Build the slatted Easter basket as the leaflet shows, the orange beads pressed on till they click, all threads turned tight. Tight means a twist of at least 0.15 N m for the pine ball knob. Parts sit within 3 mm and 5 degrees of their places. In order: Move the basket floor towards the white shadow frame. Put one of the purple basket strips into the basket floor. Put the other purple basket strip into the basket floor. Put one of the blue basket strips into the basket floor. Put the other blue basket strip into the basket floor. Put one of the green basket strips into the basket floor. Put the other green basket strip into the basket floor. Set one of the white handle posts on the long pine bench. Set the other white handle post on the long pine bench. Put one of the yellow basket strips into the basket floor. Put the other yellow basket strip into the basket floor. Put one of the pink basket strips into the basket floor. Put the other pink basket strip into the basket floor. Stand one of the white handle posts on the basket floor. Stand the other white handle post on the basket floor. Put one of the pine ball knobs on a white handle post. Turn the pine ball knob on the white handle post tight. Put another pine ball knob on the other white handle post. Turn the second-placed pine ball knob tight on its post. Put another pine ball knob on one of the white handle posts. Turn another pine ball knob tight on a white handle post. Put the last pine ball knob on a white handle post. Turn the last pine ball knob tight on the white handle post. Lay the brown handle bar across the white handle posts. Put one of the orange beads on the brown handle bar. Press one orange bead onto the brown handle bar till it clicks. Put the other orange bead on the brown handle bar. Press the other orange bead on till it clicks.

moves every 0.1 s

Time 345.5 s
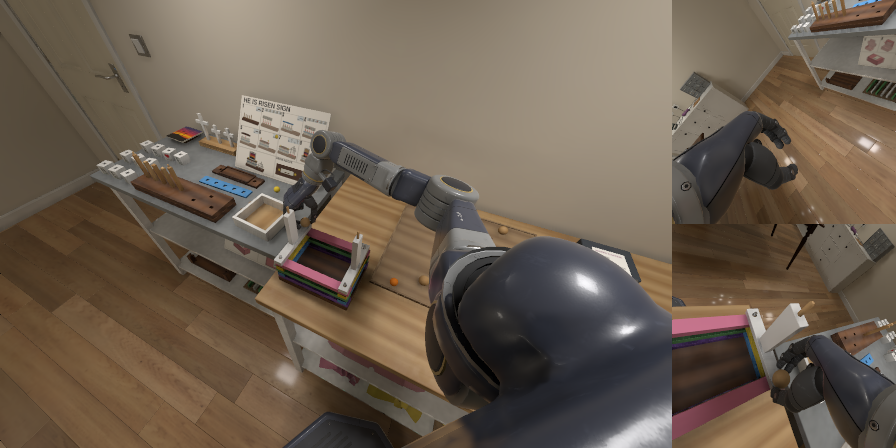C547 R477632377515599501404515475030t515525625i524569625m506569626r490540566l479539560e553579338 L365600243500600500570500428032t515477624i523430625m507430625r490460566l478461559e400605173 E466546

Re502474505
Re501473504
Re498475504
Re497477503
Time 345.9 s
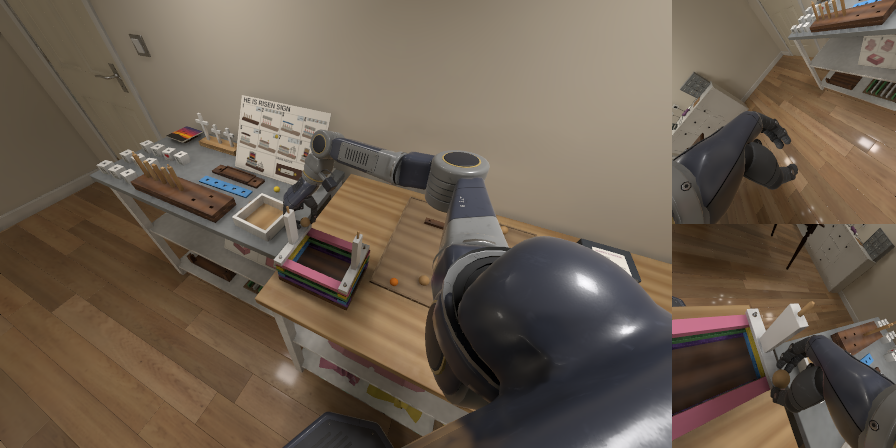C547 R477632377516599501404515476030t515525625i524569625m506569626r490540566l479539560e554567340 L365600243500600500570500428032t515477624i523430625m507430625r490460566l478461559e400605173 E466546

hold
hold
R501499499
hold
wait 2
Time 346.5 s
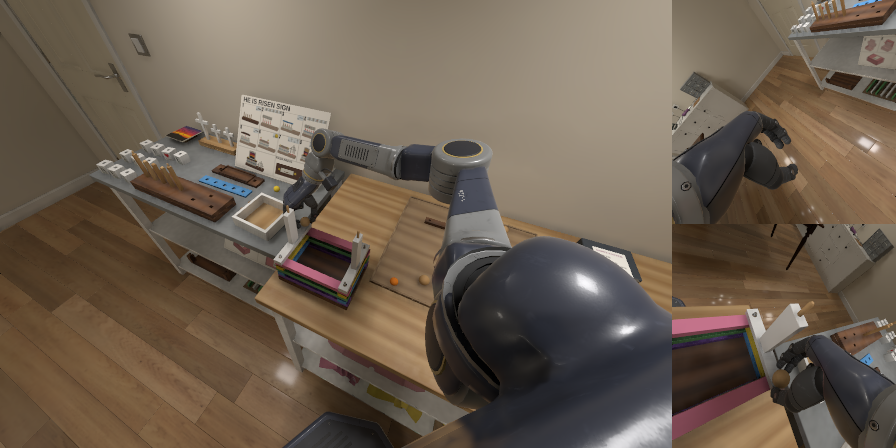C547 R477631377515599501404515476030t515525625i524569625m506569626r490540566l479539560e553563340 L365599243500600500570500428032t515477624i523430625m507430625r490460566l478461559e400604173 E466546

Re500507499
Re501516498
Re500519498
Rt500501500i500499500m500499500e498521498
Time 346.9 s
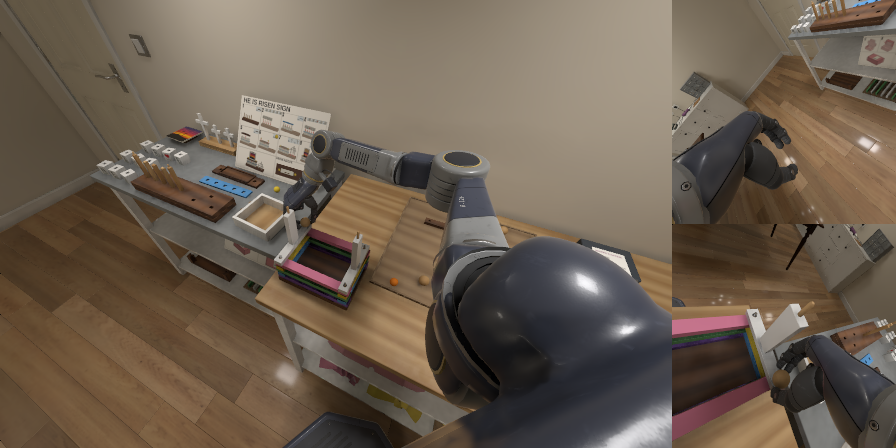C547 R477632377515599501404515475030t515525625i524569625m506569626r490540566l479539560e554569340 L365600243500600500570500428032t515477624i523430625m507430625r490460566l478461559e400605173 E466546

Rt500506500i500495500m500494500
R502499499
R502498499t500505500i500494500m500494500
Rt500500499m500499499
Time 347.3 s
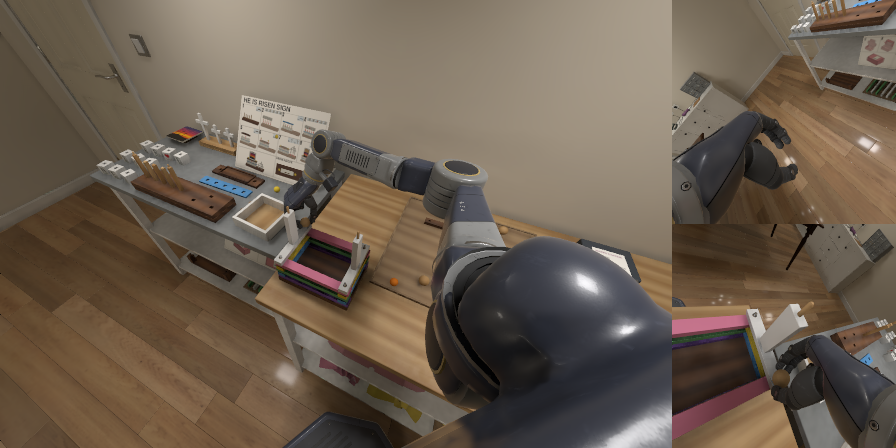C547 R477631377515599501404515475024t515527625i524565626m506567627r490540566l479539560e554572339 L365600243500600500570500428032t515477624i523430625m507430625r490460566l478461559e400605173 E466546

R502499499501501500500t500505499i499497499m500495498l500500499
Rt501510497i499496498m500493497r500500498l500500497
R502499499503511500500t501514497i499495498m500492497r500500497l501500497
R501499499508527500500t501511497
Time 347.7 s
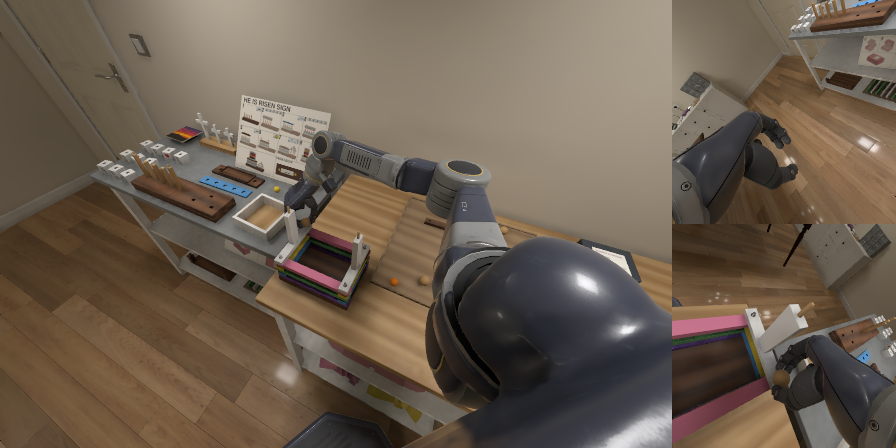C547 R477631377516599502403516483022t515528624i524564625m506567626r490540564l479539558e557572339 L365600243500600500570500428032t515477624i523430625m507430625r490460566l478461559e400605173 E466546

R501499498511537500500t501508498i499497499m500493497r500500497l501501497
R501499498509540501500t501509498i499496499r500500497
R499499498505540501500t502510498m499492497e506497498
R499499499503542500500t502511497i499495499m499491497r500500497l500500498e496518499
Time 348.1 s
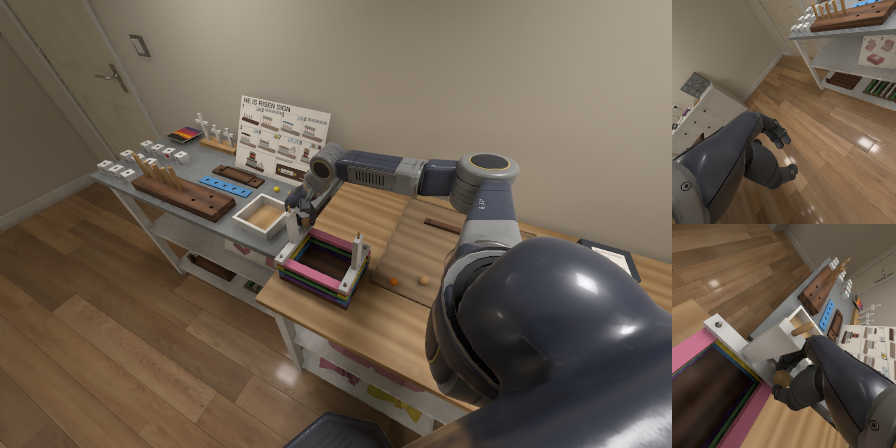C547 R477632377518598504410515541022t514529624i524564625m507567626r491540561l479540555e564568337 L365600243500600500570500428032t515477624i523430625m507430625r490460566l478461559e400605173 E466546

R499499500502547499500t502511497i499496499m499490496l500500498e487525501
R500499501501551499500r499500497l500500498
R500499501500553500500r499501498l500501498
R501499500500553500500e465501509
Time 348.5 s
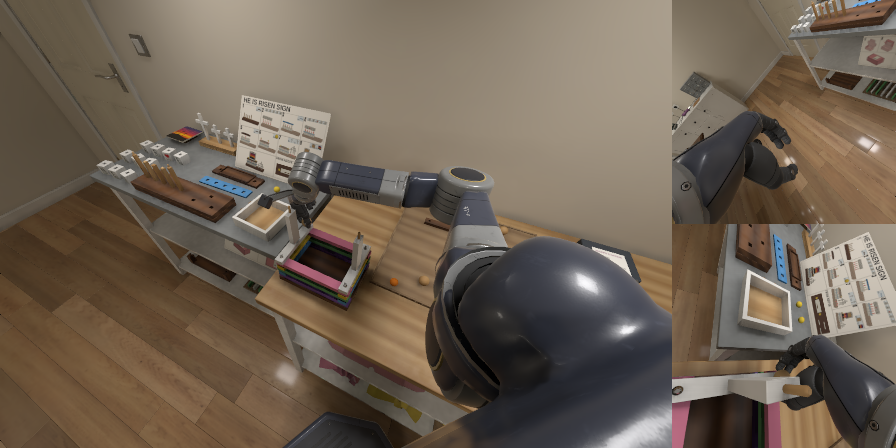C547 R477632377517598491462515591021t515530624i524564625m506567626r490540558l479540552e556575338 L365600243500600500570500428032t515477624i523430625m507430625r490460566l478461559e400605173 E466546

R501499500500553499500
R502499500500554498500r500501499l500501499e457496507
R502499499500554498500
R502499499500554499500e459501501
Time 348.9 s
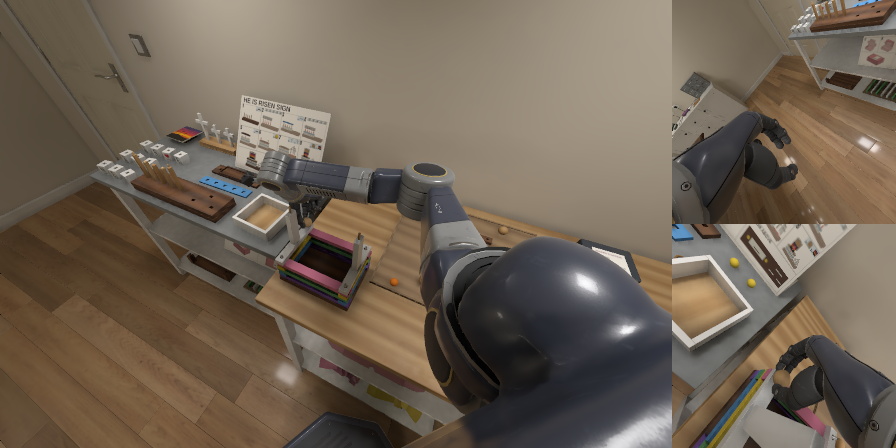C547 R477632378506598482540514591021t516530624i524564625m506567626r490541557l478542551e540575341 L365600243500600500570500428032t515477624i523430625m507430625r490460566l478461559e400605173 E466546

R502499498500553499500r500502499
R502499497499553499500
R502499497499553499500e464502495
R502499497499543499500t500508498m500491497
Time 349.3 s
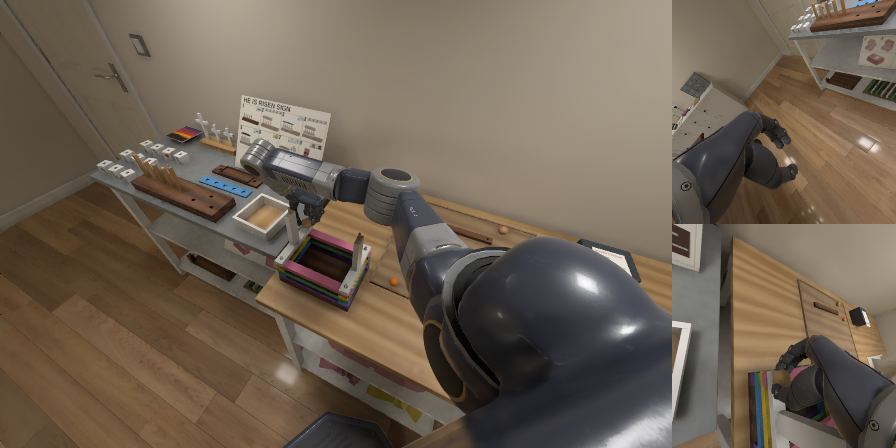C547 R477632378491598482593514533021t516530624i524564625m506567626r490543556l478542551e524576340 L365600243500600500570500428032t515477624i523430625m507430625r490460566l478461559e400605173 E466546

R501499498500522500500t499507498i500497499
Rt499506498m500492497
hold
Rt500508498
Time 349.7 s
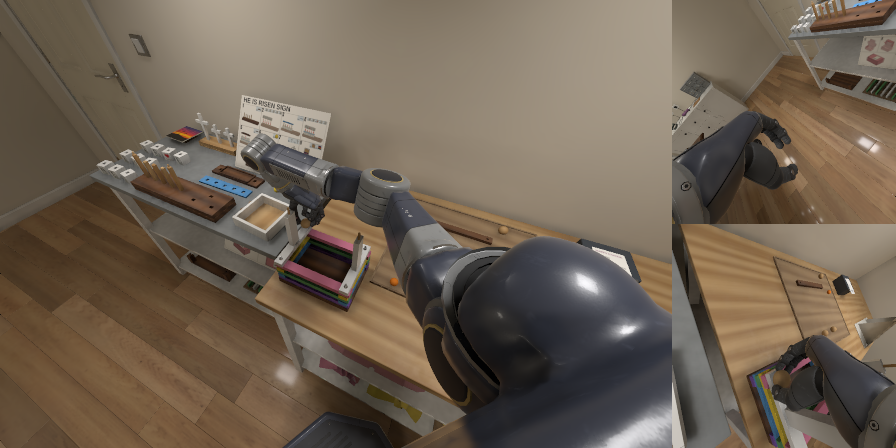C547 R477632378488598484598514515022t515529624i524563625m506567626r490543556l478542551e521577339 L365600243500600500570500428032t515477624i523430625m507430625r490460566l478461559e400605173 E466546

R501499499
Rt500506499i499499500m500494498
R501499498t500502500i500499500m500498499
R501499498500499500500t500499500i500501500m500501500
R501499498t500498500i500502500m500502500
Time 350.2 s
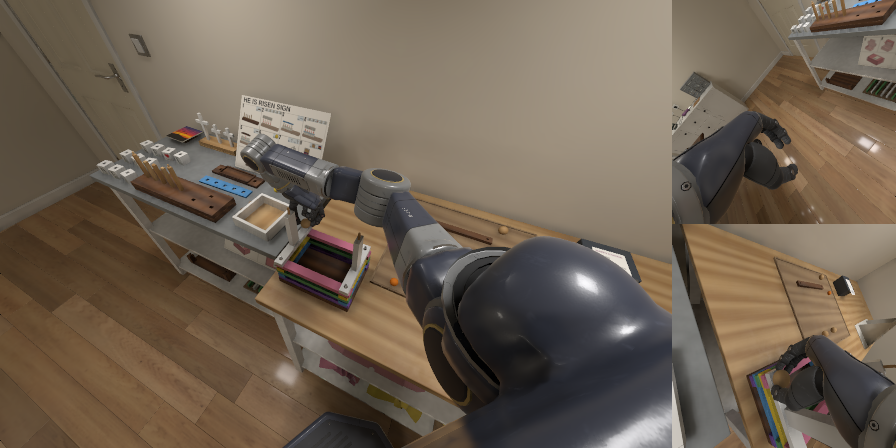C547 R477631378488598484598514516024t516528624i524565625m506568626r490543556l478542551e522577339 L365600243500600500570500428032t515477624i523430625m507430625r490460566l478461559e400605173 E466546

R501499498500497500500t500497500i500503500m500502500
R501499498500480500500m500502500
R500500499500460500500t500499500e520497504
R499500499500450500500i500501500r500499501l500500501
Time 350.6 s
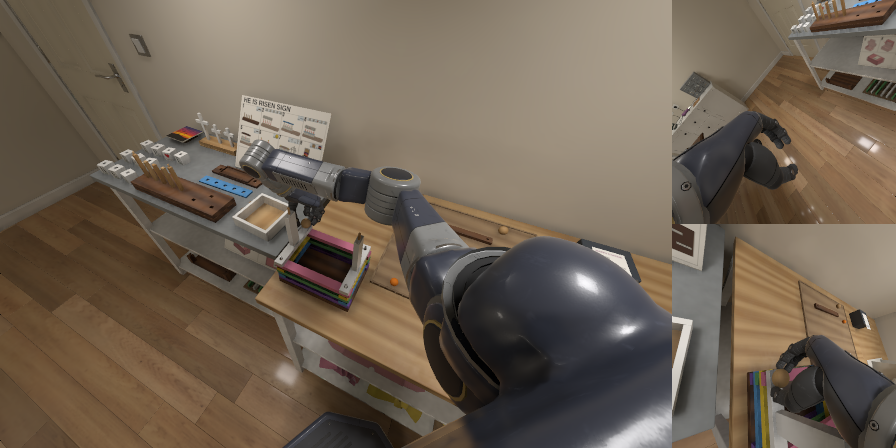C547 R477632377496598481583514553029t515525624i524567625m506570626r490543556l478542551e527576340 L365600243500600500570500428032t515477624i523430625m507430625r490460566l478461559e400605173 E466546

R500499499500448500500l500499501e531493504
R500499499500447501500
R500499499500447501500r500499502l501499502
R500500498500447501500t500499500m500499499l501499504e538496498
